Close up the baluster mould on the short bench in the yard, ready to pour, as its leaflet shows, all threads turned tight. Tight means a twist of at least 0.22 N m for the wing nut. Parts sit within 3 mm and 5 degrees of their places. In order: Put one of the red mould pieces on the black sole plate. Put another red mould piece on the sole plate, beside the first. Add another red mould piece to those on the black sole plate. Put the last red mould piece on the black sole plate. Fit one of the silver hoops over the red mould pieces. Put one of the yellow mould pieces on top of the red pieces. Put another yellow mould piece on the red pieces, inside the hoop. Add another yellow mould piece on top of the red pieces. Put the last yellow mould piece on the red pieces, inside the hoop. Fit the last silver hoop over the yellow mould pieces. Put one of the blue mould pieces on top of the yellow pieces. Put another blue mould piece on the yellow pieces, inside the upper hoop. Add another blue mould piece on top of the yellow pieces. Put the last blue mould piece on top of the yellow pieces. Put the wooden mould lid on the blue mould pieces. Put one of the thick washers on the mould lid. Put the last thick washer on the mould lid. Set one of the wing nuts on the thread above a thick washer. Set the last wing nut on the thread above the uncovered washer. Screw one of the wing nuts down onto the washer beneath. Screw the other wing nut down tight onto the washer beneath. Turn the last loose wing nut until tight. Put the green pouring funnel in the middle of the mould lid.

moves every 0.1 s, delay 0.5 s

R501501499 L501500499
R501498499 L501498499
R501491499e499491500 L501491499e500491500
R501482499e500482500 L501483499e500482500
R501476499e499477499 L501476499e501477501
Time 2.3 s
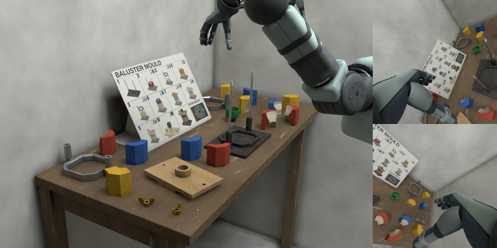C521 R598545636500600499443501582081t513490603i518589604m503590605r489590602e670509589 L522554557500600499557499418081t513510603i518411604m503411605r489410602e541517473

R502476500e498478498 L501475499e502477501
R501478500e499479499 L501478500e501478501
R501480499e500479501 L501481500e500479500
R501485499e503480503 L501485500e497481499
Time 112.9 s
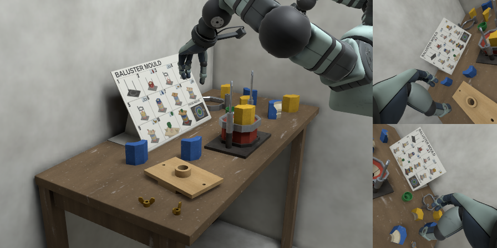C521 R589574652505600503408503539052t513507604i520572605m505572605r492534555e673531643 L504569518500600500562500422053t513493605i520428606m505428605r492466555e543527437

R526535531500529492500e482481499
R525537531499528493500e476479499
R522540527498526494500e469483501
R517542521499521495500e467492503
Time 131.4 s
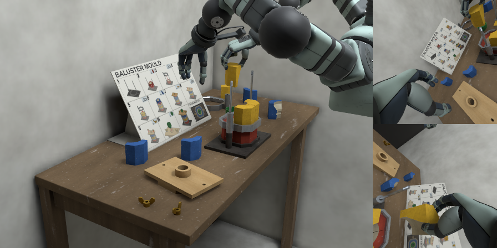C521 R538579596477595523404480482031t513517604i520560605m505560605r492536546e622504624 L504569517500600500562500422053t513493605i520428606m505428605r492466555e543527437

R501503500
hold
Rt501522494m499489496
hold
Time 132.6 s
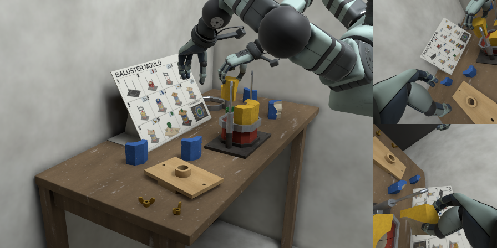C521 R536590591475594521405480477031t513517604i520560605m505560605r492536546e614510625 L504569517500600500562500422053t513493605i520428606m505428605r492466555e543527437

R502513500t501522494
R502507499
R501504500
R501502500
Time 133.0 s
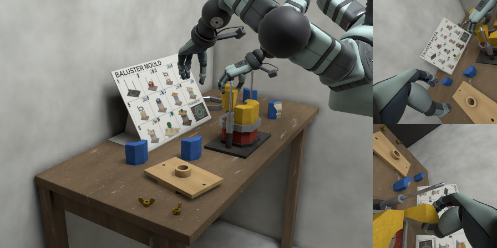C521 R536601591476595522404482477031t513517604i520560605m505560605r492536546e609515625 L504569517500600500562500422053t513493605i520428606m505428605r492466555e543527437

Rt500521495i499491498
R502501499
hold
R501500500
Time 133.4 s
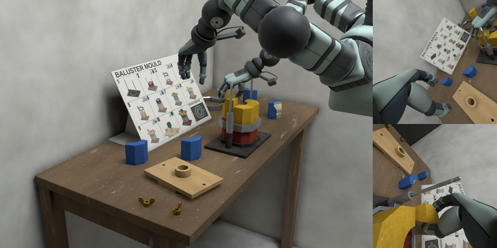C521 R536607591477595522404483477031t513517604i520560605m505560605r492536546e606519626 L504569517500600500562500422053t513493605i520428606m505428605r492466555e543527437

hold
R501500500
R502503500501499499500
R502507500501498498500
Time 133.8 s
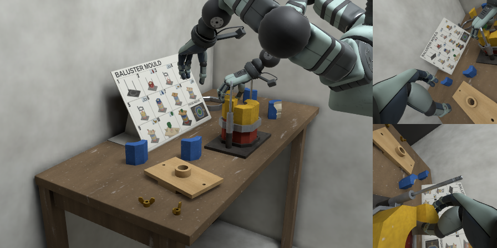C521 R536608591477595522404482477031t513517605i520560605m505560605r492536546e606519626 L504569517500600500562500422053t513493605i520428606m505428605r492466555e543527437

R502508500500498499500
R502508500
R502506501500500501500
R501505500500500502500
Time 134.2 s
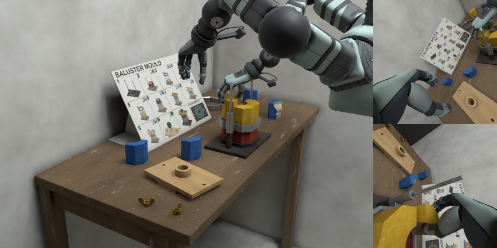C521 R536608591477595522404483477031t513517605i520560605m505560605r492536546e606519626 L504569517500600500562500422053t513493605i520428606m505428605r492466555e543527437

R501505500499500502500
R501504500499500502500t500515497i500493499m500492498
R501502500t500505499i500498499m500497499
Rt500499500i500501500m500501500
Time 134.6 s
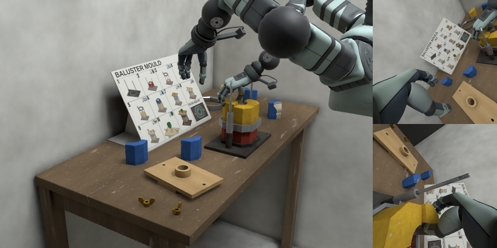C521 R537611591478595522405484475031t513517605i520560605m505560605r492536546e605521627 L504569517500600500562500422053t513493605i520428606m505428605r492466555e543527437

hold
Ri500501500m500501500
Rt500499500i500501500m500501500
Rt500498500i500503500m500503500
